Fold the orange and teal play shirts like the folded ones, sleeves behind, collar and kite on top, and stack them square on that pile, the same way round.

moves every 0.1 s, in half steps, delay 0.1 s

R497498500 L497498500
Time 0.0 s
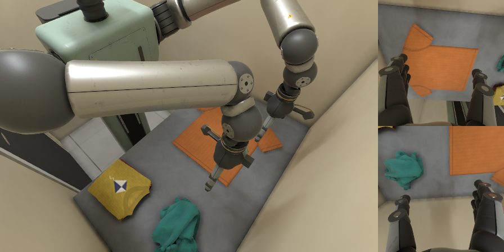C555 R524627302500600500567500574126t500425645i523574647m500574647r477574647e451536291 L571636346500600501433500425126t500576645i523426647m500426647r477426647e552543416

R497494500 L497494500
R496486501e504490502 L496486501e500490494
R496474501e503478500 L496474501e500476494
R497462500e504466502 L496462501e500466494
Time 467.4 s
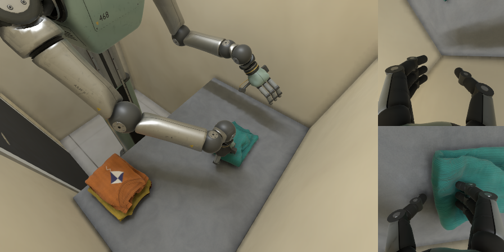C555 R536689342511599508558487580058t500461645i523537647m500537647r477538647e448610338 L589650395564571469486550585056t500538645i523464647m500464646r477464646e489621476

R497506499
hold
hold
hold
hold
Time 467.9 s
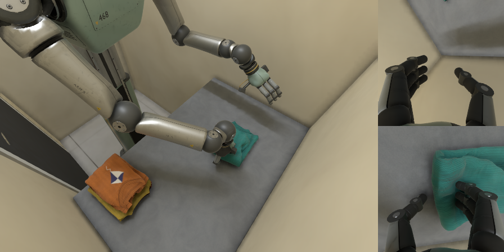C555 R536689341511599508558487580058t500461645i523537646m500538647r477538647e448609338 L589650395564570469486550585056t500538645i523464647m500464646r477464646e489621476

Rm500501500
hold
Ri500500499
hold
Rt500503500i500496500m500497500r500496500
Rt500505500m500495500r500495500
Ri500495501r500495500
Ri500495500m500495500r500495500
Rt500505500i500495500m500495500r500495500
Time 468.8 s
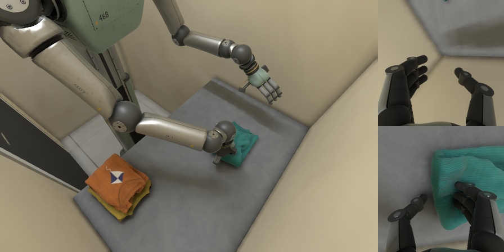C555 R536689341511599508558488580053t500463645i523535647m500534647r477534647e448609338 L589650395564571469486550585056t500538645i523464647m500464646r477464646e489621476

Ri500495500m500495500r500495500
Rt500505500i500495500m500495500r500494500
Ri500495500m500495500r500494500
Rt500505500i500495500m500495500r500494500
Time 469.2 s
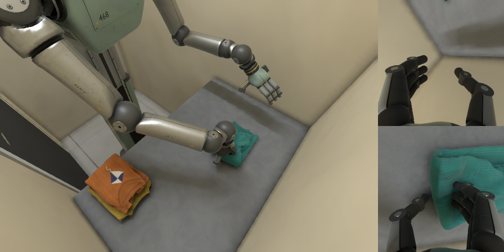C555 R536689341511599508558487580045t500466645i523532647m500529647r477529647e448609337 L589650395564571469486550585056t500538645i523464647m500464646r477464646e489621476

Ri500495500m500495500r500494500
Rt500505500i500495500m500495500r500494500
Rt500505500i500494500m500495500r500494500
R495502499m500495500r500494500
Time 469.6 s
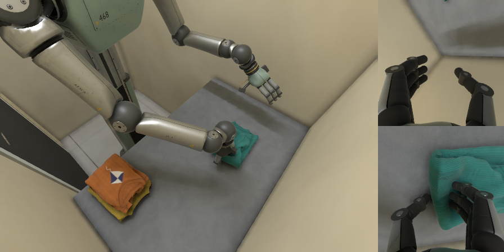C555 R536689342511599508558487580036t500470645i523530647m500523647r477523647e448609337 L589650395564571469486550585056t500538645i523464647m500464646r477464646e489621476

Rt500505500i500494499m500495500r500494499
R495504499t500504500i500494499m500495500r500493499
Rt500504500m500495500r500493499
R494504497t500504500i500495500m500495500
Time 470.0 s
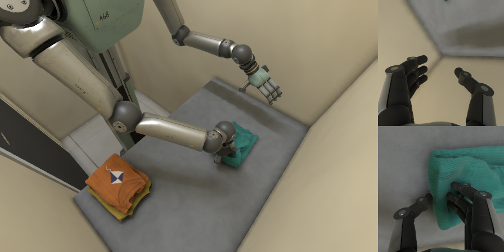C555 R536690342511599508558486580026t500475645i523528647m500518647r477518647e448610338 L589650395564571469486550585056t500538645i523464647m500464646r477464646e489621476

Rt500504500i500495500m500494500r500495500
R494506497t500504500i500495500m500494500r500495500
Rt500504501i500494500m500494500r500494500
Rt500504500i500499499m500494499r500493499
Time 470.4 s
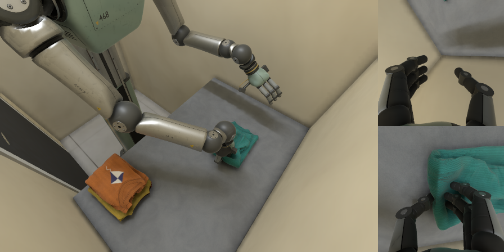C555 R536690342512599509558486580016t500479645i523527647m500513647r477515647e448609337 L589650396564571469486550585056t500538645i523464647m500464646r477464646e489621476

R492506498499500503500t500505500m500494499r500493499
Rt500505500m500494500r500493499
Rt500505500i500500501m500495500r500498499
Rt500505500i500501501m500494500
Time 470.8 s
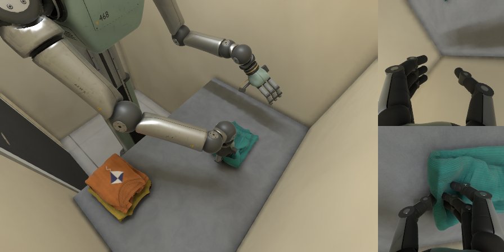C555 R536689342511599509558486580006t500483645i523527646m500508647r477511647e448609338 L589650395564571469486550585056t500538645i523464647m500464646r477464646e489621476

Rt500505500m500493499
Rt500505500
R494506497t500506500m500497498r500499500
Rt500506499
Rt500507499
R492504498t500505498i500497500m500493498r500497499
Rt500510495i500494498m500489496r500493497
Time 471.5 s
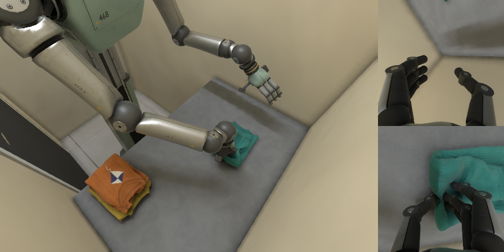C555 R536689342511599509558486580002t500489646i523528647m500509648r477512647e448609338 L589650395564571469486550585056t500538645i523464647m500464646r477464646e489621476

R495506499t500515492i500490498m500486495r500490496
Rt500515492m500485494
hold
hold
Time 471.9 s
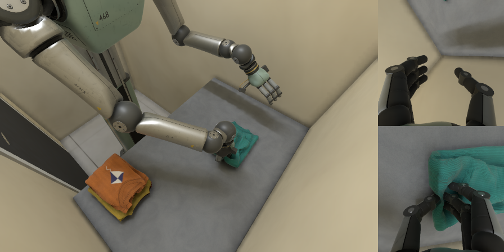C555 R536689342511599509558486580001t500491645i523522646m500509648r477508645e448609337 L589650395564571469486551585056t500538645i523464647m500464646r477464646e489621476

Rt500515493
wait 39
R493498500
R496488500
R497480502498500501500
R500472504498500501500
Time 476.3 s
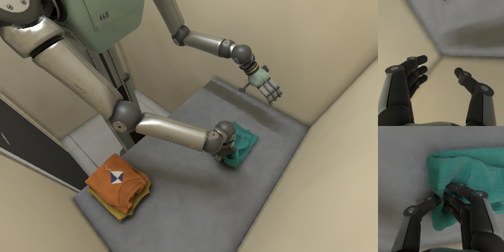C555 R536689342510599509558487580001t500491645i523520645m500509649r477506645e448610338 L589650395564571469486550585056t500538645i523464647m500464646r477464646e489621476

R499470505m500484494r500496499
R501468506
R501468506499500498500i500499500
R504466507t500515493
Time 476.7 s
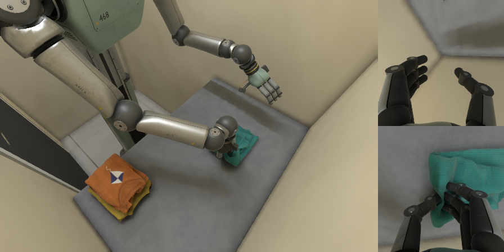C555 R536683343510599508558488580001t500492645i523518645m500510649r477505645e449610339 L589650395564571469486550585056t500538645i523464647m500464646r477464646e489621476

R502468508499500498500i500499500
R503468510498500497500r500497499
R504468511i500499500m500482493
R506470510499502498500r500496499
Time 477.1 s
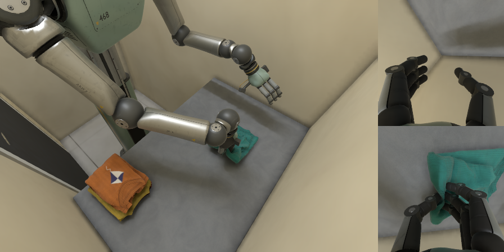C555 R538676344512599507558487581000t500493645i523518645m500511650r477504645e449610342 L589650395564571469486550585056t500538645i523464647m500464646r477464646e489621476

R506472510501502497500
R503474510499500498500
R505476509498500497500t500514493i500499500m500481493
R505480509
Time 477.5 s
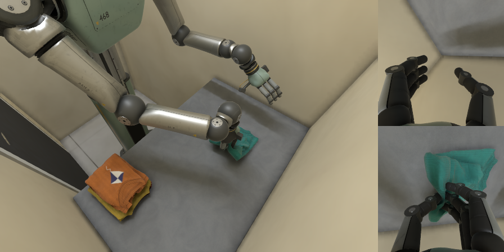C555 R539670347513599506558487580000t500493644i523517645m500511650r477503645e450610345 L589650395564571469486550585056t500538645i523464647m500464646r477464646e489621476

R500488504
hold
hold
Rt500515493
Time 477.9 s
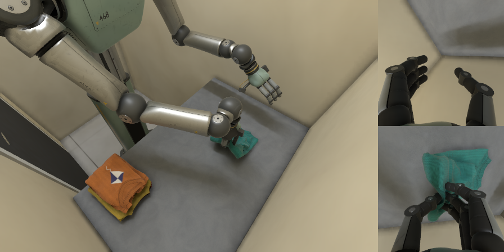C555 R540668348515599506558487580000t500493644i523516645m500511650r477503645e451610347 L589650395564571469486550585056t500538645i523464647m500464646r477464646e489621476

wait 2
Rr500497498e495506512
Ri500499499e489512520
hold
Rr500497499e494504506
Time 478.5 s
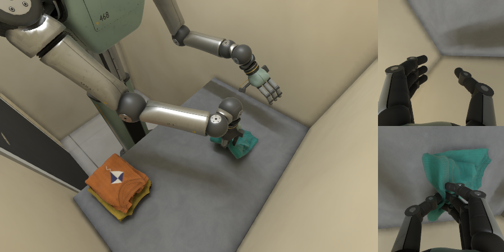C555 R540668348515599506558487580000t500493645i523516645m500511650r477502644e450611350 L589650395564571469486550585056t500538645i523464647m500464646r477464646e489621476

hold
hold
hold
hold
hold
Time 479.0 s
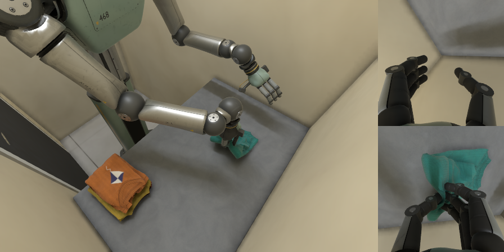C555 R540668348515599506558487580000t500493645i523515644m500511650r477502645e449612351 L589650395564571469486550585056t500538645i523464647m500464646r477464646e489621476

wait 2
Re509492488
Re517484474
Re521480465
Re521478460
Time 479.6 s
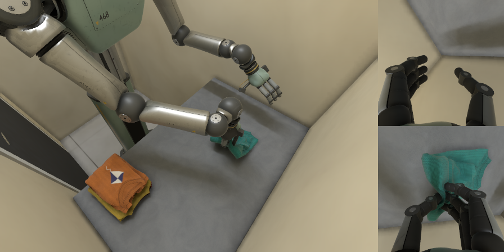C555 R540668348515599505558487580000t500493645i523515644m500511650r477502645e450611348 L589650395564571469486550585056t500538645i523464647m500464646r477464646e489621476

R498496501e520476459
Re519474457
Re517472453
Re517470453
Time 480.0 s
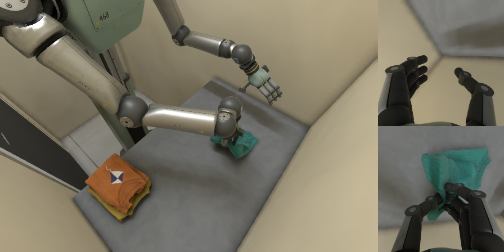C555 R541668348515599505558487580000t500493645i523515644m500511650r477502645e454606340 L589650395564571469486550585056t500538645i523464647m500464646r477464646e489621476

Re515470457
Re515468457
R497498499e514468460
Re515466462
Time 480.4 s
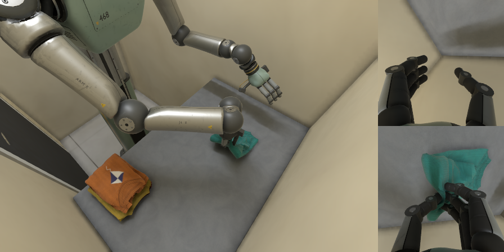C555 R541668348515599505558487580000t500493645i523515644m500511650r477502645e456600331 L589650395564571469486550585056t500538645i523464647m500464646r477464646e489621476

Re514464464
Re515462466
R496498500e516460468
Re516458472
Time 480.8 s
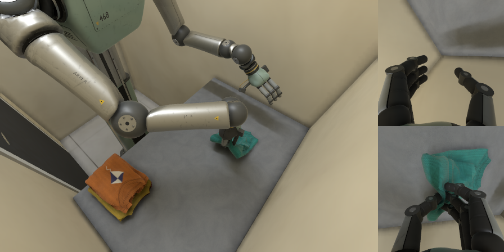C555 R541668348515599505558487580000t500493645i523515644m500511650r477502645e459593323 L589650395564571469486550585056t500538645i523464647m500464646r477464646e489621476

Re518456476
Re520456479
Re520456482
Re521452484
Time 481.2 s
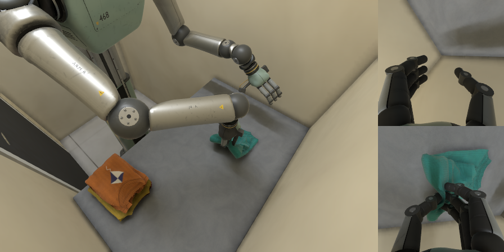C555 R540668348515599505558487580000t500493645i523515644m500511650r477502645e462584317 L589650395564571469486550585056t500538645i523464647m500464646r477464646e489621476

Re521452488
Re521452492
Re520452495
Re522450499
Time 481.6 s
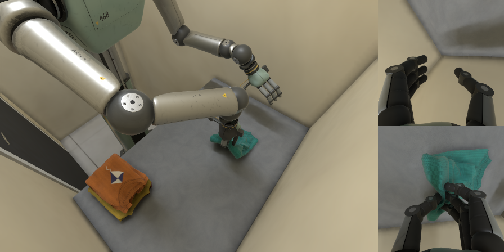C555 R540668348515599505558487580000t500493645i523515644m500511650r477502645e466574314 L589650395564571469486550585056t500538645i523464647m500464646r477464646e489621476

R497496499e522454501
R496486498e513466499
R494478494
R495472491497500499500
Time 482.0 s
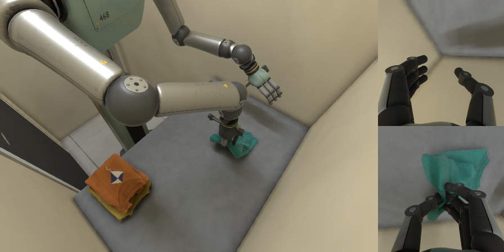C555 R540666347515599505558487580000t500493645i523515644m500511650r477502645e470564312 L589650395564571469486551585056t500538645i523464647m500464646r477464646e489621477

R497470490
R498466489496500500500
R497466488496500500500
R500464488495502499500
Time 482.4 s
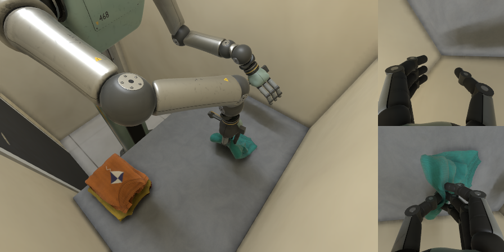C555 R540660345515599503558489581000t500493645i523515644m500511650r477502645e469561310 L589650395564571469486550585056t500538645i523464647m500464646r477464646e488621477

R499466487
R498464485496500498500
R497464483496500498500
R499464482496500498500
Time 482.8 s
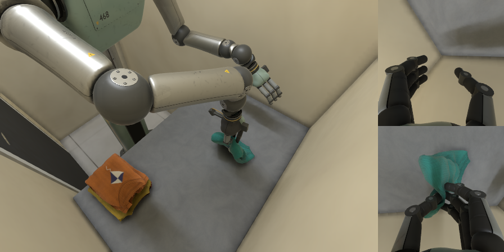C555 R541652342517599500558490581000t500493645i523515644m500511650r477502645e469557308 L589650395564571469486550585056t500538645i523464647m500464646r477464646e489621477

R501464481
R501464481498500497500e498468489
R501466478e495466487
R501468478498500497500
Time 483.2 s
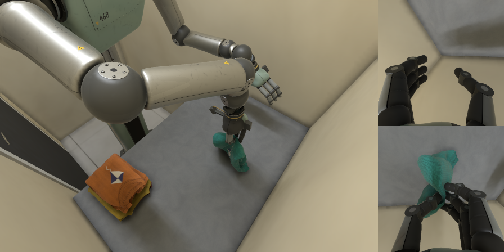C555 R541645338519598498558490581000t500493645i523515644m500511650r477502644e468551305 L589650395564571469486550585056t500538645i523464647m500464646r477464646e488621477

R501468478
R501470478499502498500
R503472477498502497500
R504474479
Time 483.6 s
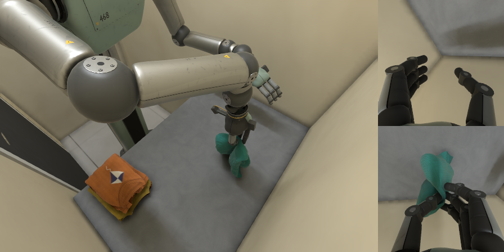C555 R542639333520598497559490580000t500494645i523515644m500511650r477501644e466547302 L589650395564571469486550585056t500538645i523464647m500464646r477464646e489621476

R502476480498500497500
R501480481
R502482483
R501488490
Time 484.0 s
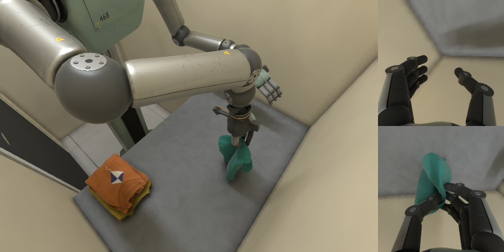C555 R543634329522597496559490580000t500494645i523515644m500511650r477501644e464544300 L589650395564571469486550585056t500538645i523464647m500464646r477464646e489621476

hold
R497498502499500498500
R497498502
hold
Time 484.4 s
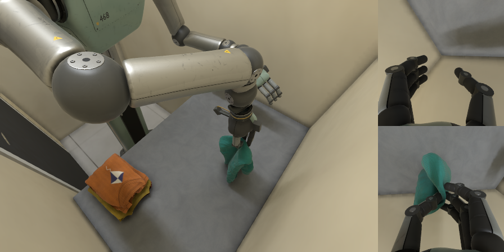C555 R544633328523597496559490580000t500494645i523515644m500511650r477501644e464544300 L589650395564571469486550585056t500538645i523464647m500464646r477464646e489621476

hold
hold
hold
hold
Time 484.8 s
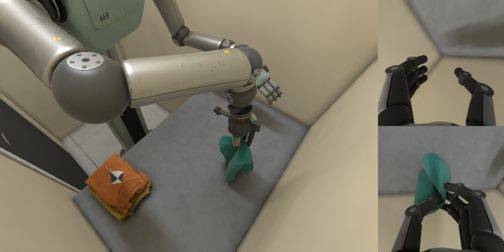C555 R544633328523597496559490580000t500494645i523515644m500511650r477501644e464544300 L589650395564571469486550585056t500538645i523464647m500464646r477464646e489621476

hold
hold
hold
hold
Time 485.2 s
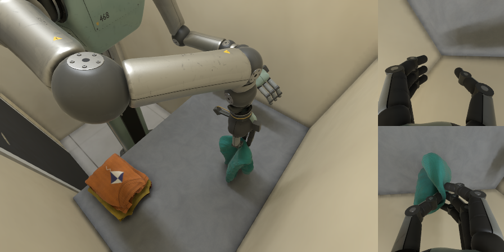C555 R544634328523597496559490580000t500494645i523515644m500511650r477501644e464544300 L589650395564571469486550585056t500538645i523464647m500464646r477464646e489621476

R499496498498492501500
R500496496497482502500
R500494496496478500500
R500494496494478501500
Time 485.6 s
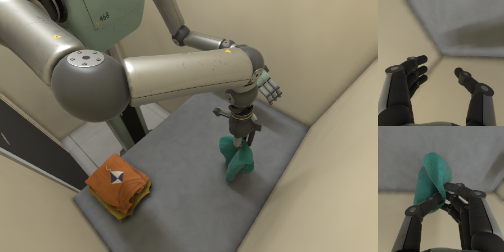C555 R544633328522597496552492585000t500494645i523515644m500511650r477501644e464543300 L589650395564571469486550585056t500538645i523464647m500464646r477464646e489621476

R500492496494476501500
R500492496494474501500
R498492492492472502500
R498492492492472502500
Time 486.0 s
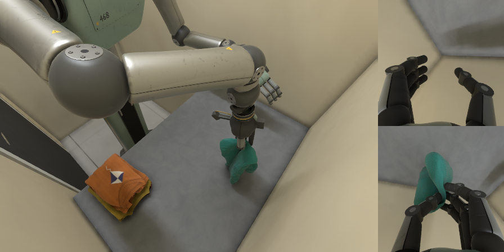C555 R545632327522597496535496594000t500494645i523515644m500511651r477501644e464541300 L589650395564571469486550585056t500538645i523464647m500464646r477464646e489621476

R498492492492472502500
R499492491492470502500e505482504
R498492489491468501500
R497492490491468501500
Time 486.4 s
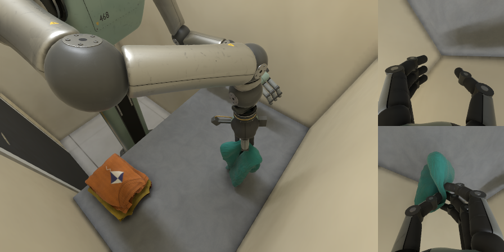C555 R545631324522597494513503599000t500494644i523515644m500512651r477501644e465538301 L589650395564571469486550585056t500538645i523464647m500464646r477464646e489621476

R497492490492468502500
R497492490492466502500
R496492489489466502500
R496492489488466500500
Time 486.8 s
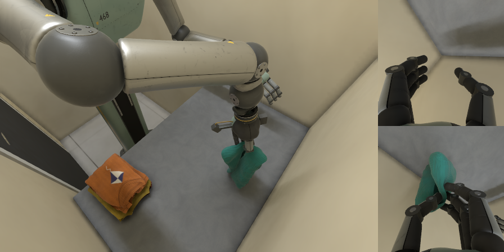C555 R545630322522597494488509599000t500494644i523515644m500512651r477501644e465535300 L589650395564571469486550585056t500538645i523464647m500464646r477464646e488621477

R496492489487466498500
R493494488487466498500
R492492486486466496500
R491492484486466496500
